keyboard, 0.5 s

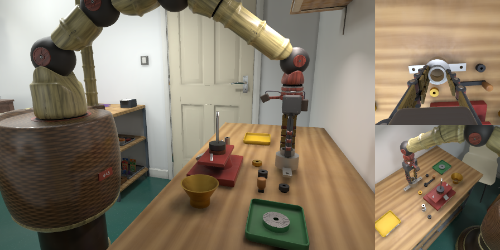R 326 263 732, 0 100 0, -36 0 -93, 42. Base. Camera 346, -1 23 97, 100 3 0

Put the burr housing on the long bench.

> f20 w1 z15
